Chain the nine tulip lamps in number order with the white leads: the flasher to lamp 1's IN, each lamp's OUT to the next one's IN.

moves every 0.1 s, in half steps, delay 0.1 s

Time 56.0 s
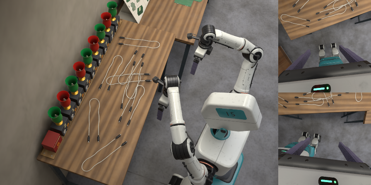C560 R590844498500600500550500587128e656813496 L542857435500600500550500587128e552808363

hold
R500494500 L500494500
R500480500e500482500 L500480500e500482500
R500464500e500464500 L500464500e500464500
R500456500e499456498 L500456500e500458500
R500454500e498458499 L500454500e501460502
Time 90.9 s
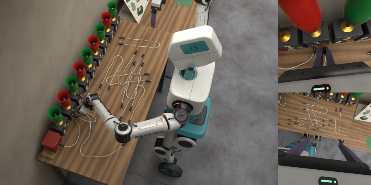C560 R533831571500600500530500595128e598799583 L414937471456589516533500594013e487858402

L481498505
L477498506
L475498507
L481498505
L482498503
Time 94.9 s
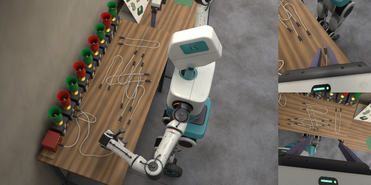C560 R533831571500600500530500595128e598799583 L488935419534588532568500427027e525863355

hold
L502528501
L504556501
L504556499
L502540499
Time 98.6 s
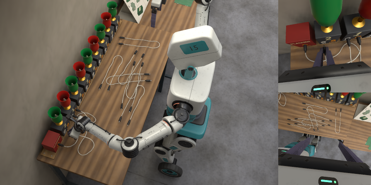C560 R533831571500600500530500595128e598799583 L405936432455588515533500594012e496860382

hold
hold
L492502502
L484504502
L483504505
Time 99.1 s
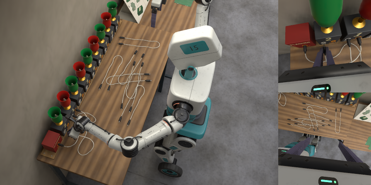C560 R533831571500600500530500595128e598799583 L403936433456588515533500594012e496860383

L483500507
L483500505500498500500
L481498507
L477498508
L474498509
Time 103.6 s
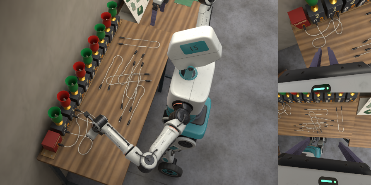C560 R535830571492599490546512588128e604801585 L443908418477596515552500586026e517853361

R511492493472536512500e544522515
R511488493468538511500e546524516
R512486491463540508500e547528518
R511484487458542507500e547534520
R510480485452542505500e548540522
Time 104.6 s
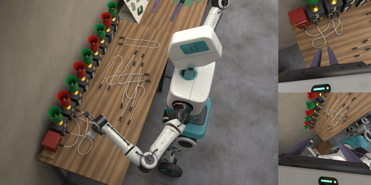C560 R541819564456565439583556501128e629821596 L443908418477596515552500586026e517853361

R515446477421520478500
R511444480418512473500e507572531
R498448484414506466500e492578538
R470456490410502458500e474578540
R438472494410498450500e454582544
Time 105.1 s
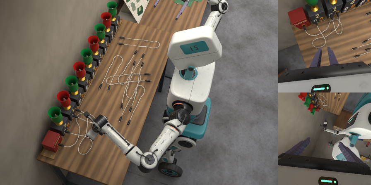C560 R543805558452517414588515454128e633840605 L443908418476596515552500586026e517853361

R413488493411494441500e435584545
R394500490410488437500e423578538
R378514494410486436500e421572528
R367538507414486434500e428560518 Le502500499
R362568517420490435500e442546510
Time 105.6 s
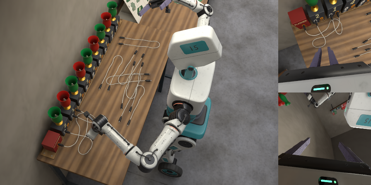C560 R518802556454467418574435485128e614862615 L443908418476596514552500586026e517853361

R358602512430496432500e449542504
R361636499439496428500e451538501
R372668479448496423500e449536497
R388692456455494419500e451536495
R413702433460492415500e448532491
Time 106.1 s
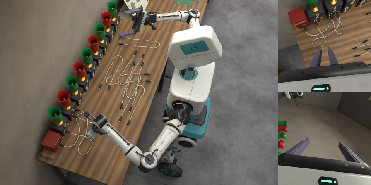C560 R480833555431458441517412543128e598875616 L443908418476596514552500586026e517853361

R433692415468490413500e444524491
R449664406475490416500e430510488
R463620411482492426500e426488489
R480584418491492436500e430476488
R493566427499492442500
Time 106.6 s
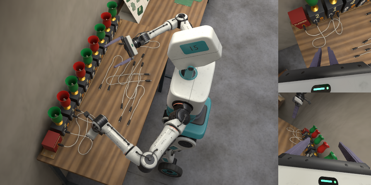C560 R462880531420500440451443566128e579880613 L443908418476596514552500586026e517853361

R506562432504492445500
R515560440507494448500e444456484
R526558449510494452500e447450481
R531554460513496455500e456452483
R535550470514496459500e459456480
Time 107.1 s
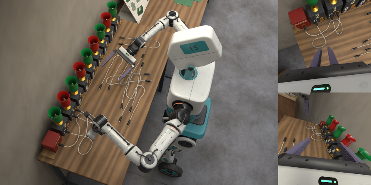C560 R465899512436544436424477560128e560867608 L443908418476596514552500586026e517853361

R537546477517498464500e466456480 Le500500500
R538540488518498468500e472458483
R538534494517500471500e477462484
R533530499515500473500e479464483
R530526502515500477500e484466486
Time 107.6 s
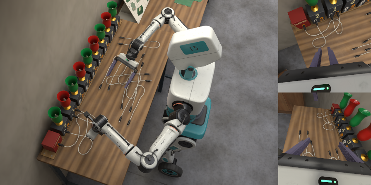C560 R475909508454569444418492557128e554858603 L443908418476596514552500586026e517853361

R526520503512500482500e486474485
R520514505511502487500e492482492
R516510506508502490500e494482491
R512506505506500492500e497490497
Re497496497
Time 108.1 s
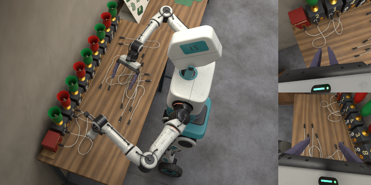C560 R481914509466581452418500558128e550851600 L443908418476596514552500586026e517853361

hold
hold
hold
R479504508500500500460
R454510515500500500460
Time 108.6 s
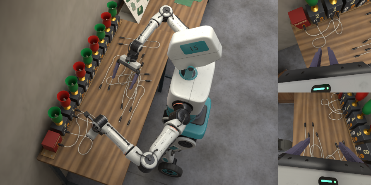C560 R482915509467582453418500558128e550851600 L443907418476596515552500586026e517853361

R435520522500500500460
R421526528501500502460
R415530530501500502460e468524474
R417536529500502500462
R421544528
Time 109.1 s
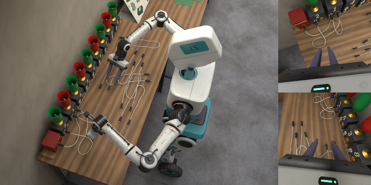C560 R459923517467582453418500558040e541859593 L443908418476596514552500586026e517853361

R428550526
R447550519
R470544510
R486526504
R494510502
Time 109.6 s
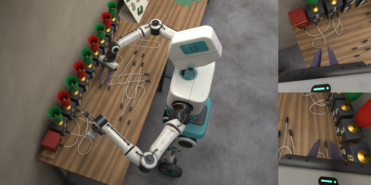C560 R447934521467582453418501558040e536867587 L443908418476596514552500586026e517853361

hold
hold
hold
hold
R490528503500498500500
R480556503e487534477
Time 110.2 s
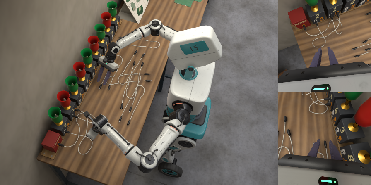C560 R446935522467582454418500558040e536868586 L443907418476596514552500586026e517853361

R485558500498498501500e490530480
R494540500
R501524502
R500510500501500502460
R500504500
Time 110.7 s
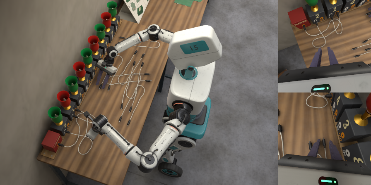C560 R444947522467582452418500557040e534875582 L443908418476596514552500586026e517853361

hold
hold
hold
hold
R500498500
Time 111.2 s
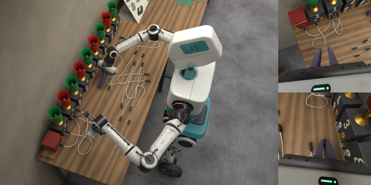C560 R444947522467581452418500557012e534875582 L443908418476596514552500586026e517853361

R507482496500504500500
R516460489500508500500
R524442475502522499500
R529436461501536498500e504420514 Le500502500
R526450451499542498500e496418495
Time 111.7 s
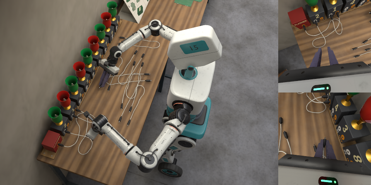C560 R449936516459582460428499570012e536863586 L443907418476596515552500586026e517853361

R521466449499546498500e485444475
R516476446499550498500e478482467
R510482439498556499500e467504449
R506490432498564501500e456506421
R500496432501568502500
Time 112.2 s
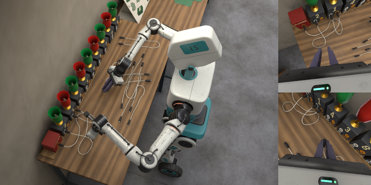C560 R453929500445582484471500596012e528857573 L443907418476596514552500586026e517853361

R495506435501568502500
R484518442498566501500
R475524453498562501500
R471528471498546501500
R470524490501526502500e498516432
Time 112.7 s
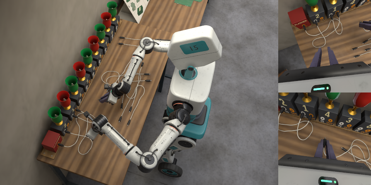C560 R448934486445582517528499596012e520863540 L443908418476596514552500586026e517853361

R480514501501510502500e500504469
R492504502498502501500e501504496 Le500500500
hold
hold
R500502500
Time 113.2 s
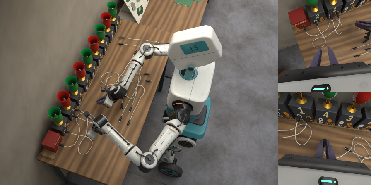C560 R445936486446582519533500594012e520864536 L443907418476596514552500586026e517853361

hold
hold
R499522498
R499544498
R499550498
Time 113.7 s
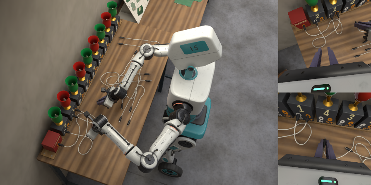C560 R445941486446582519533500594012e520867535 L443908418476596514552500586026e517853361

R499542498
R500526500e501526496
R500510500500502500514e505520503
Re502510499
hold
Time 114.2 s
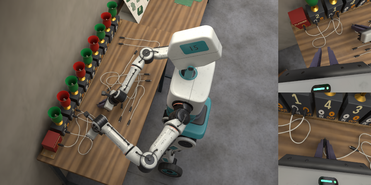C560 R445947486446582520534500594012e521873534 L443907418476596515552500586026e517853361

hold
hold
hold
R500498500
R500482500
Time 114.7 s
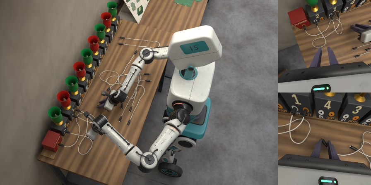C560 R445947486446582520534500594026e521873534 L443908418476596514552500586026e517853361

R500464500
R500448500
R500442500
R500462500
R500488500
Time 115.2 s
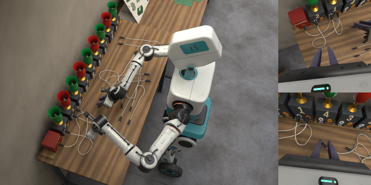C560 R445935486446582520534500594026e520868536 L443907418476596515552500586026e517853361

hold
hold
R511492518499498498500 L502504522
R523486537497496497500 L503508549
R533480561496496495500e502474582 L502514574501492502500
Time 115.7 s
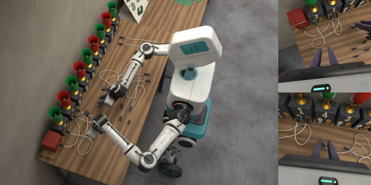C560 R447934488447582519533500595026e520867538 L444908422477596515552500586026e516853362

R543476575498494492500 L503518588501482504500
R547472580497494490500 L504522592501472504500e454480546
R547472582497494490500 L504522592504464505500e453474554
R548472584499496490500 L503524593505458509500e450482561
R550474584499496490500 L504526590503454510500e446486575
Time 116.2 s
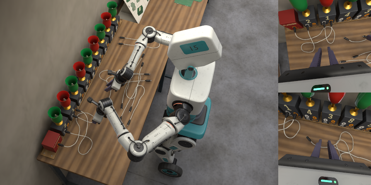C560 R459926509451586513527501596026e524860565 L445914446470595509529500596026e505848374

R549476582497496490500 L503528588502452508500e444484592
R548476584497496490500 L503530586503450510500
R548474584500494492500 L502534584501448510500
R547476582500494492500 L504538582499446511500
R548478584499496490500e566488567 L503542580499446511500
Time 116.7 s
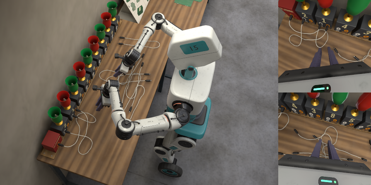C560 R473919532457590509522501597026e538856589 L446923471461592492482501598026e490845401

R548478584499496490500e571484561 L503546572498448509500
R549476582499496490500 L502546553498458507500
R549478582500496492500 L503540532500470506500
R548480584498494492500 L500526515501484504500
R548480584499494490500 L499510504
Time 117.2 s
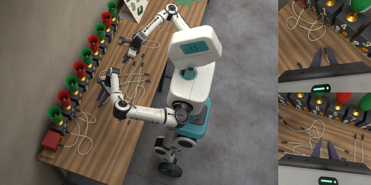C560 R486913556464593506518500598026e559853606 L446934485461588474445500583026e485853431

R548478584499496490500
R547482580499496490500 L500500500
R538488564500496492500e556496516
R526492543500496494500
R512494522
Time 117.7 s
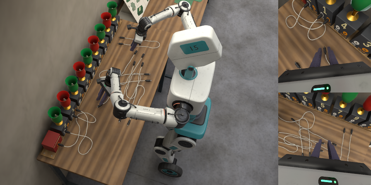C560 R499908576471596503513501599026e579854614 L446935486461588474445500583026e485854432

hold
hold
hold
L499528498498500501500e500508508
L497556497e499520513
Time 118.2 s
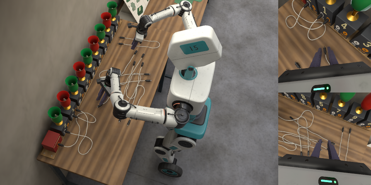C560 R499907578472596503512500599026e581854615 L446936486461588474445500583026e485854432

L497556497e498528509
L499542498
L500524500
L500510500501500502474
L500504500
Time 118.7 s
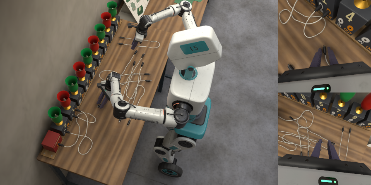C560 R499907578472596504513500599026e581854615 L446947485461588474444500583026e485859434

hold
hold
hold
hold
L500496500
L499476498
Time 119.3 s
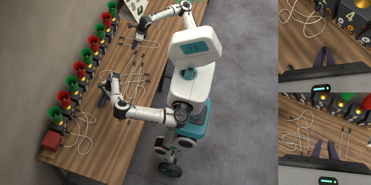C560 R499907578472596503513500599026e581854615 L446948485460588474445500583012e485860434

L496452495
L491432482
L484422465499500498500e503452458
L473430447499508498500e504454441
L465446433500518500500e507468419
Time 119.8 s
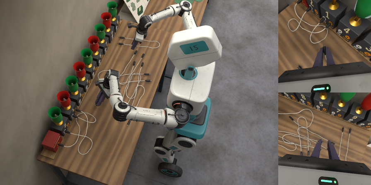C560 R499907578472596503513500599026e581854615 L443931480460588474446500584012e485852428

L459468424500532500500e512480401
L456482421500542500500e520488393
L454496421498546501500
L450506424498550501500
L445516428500554500500
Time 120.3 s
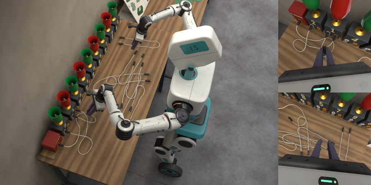C560 R499907578472596503513500599026e581854615 L431925458454588490479500598012e489847401

L442522433500554500500
L437530445498552501500
L433536458498550501500
L438534480501536502500e496522501
L453526496501520502500e488510518
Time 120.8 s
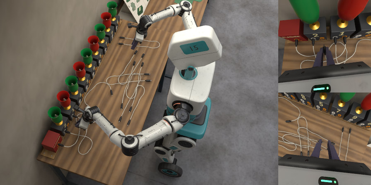C560 R499907578472596503513500599026e581854615 L413933443455588513527500596012e496855383

L474516503498510501500e488510518
L490506503e496506507
hold
hold
hold
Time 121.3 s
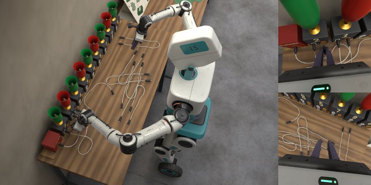C560 R499907578472596504513500599026e581854615 L409936443455588515533500594012e494857386

hold
L490502503
L483502505501500502500
L481502505
L483500505
L483500507
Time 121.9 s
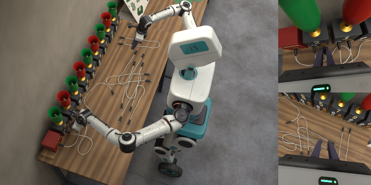C560 R499907578472596504513500599026e581854615 L405936444455588516533500594012e493858388

L481498507
L477498508
L472498510
L474498509
L481496507
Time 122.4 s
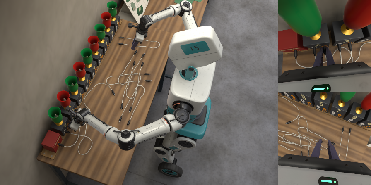C560 R500907578472596504513500599026e581854615 L403937445457589515533500594012e491859393

L493496504
L502496499
L504496499
L504496501
hold
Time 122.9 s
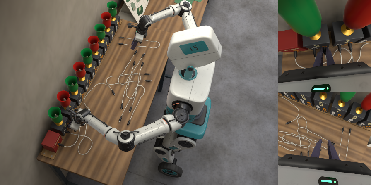C560 R499907578472596503513500599026e581854615 L403937445455588515533500594012e492859390

hold
L504496501500500500514
hold
hold
hold
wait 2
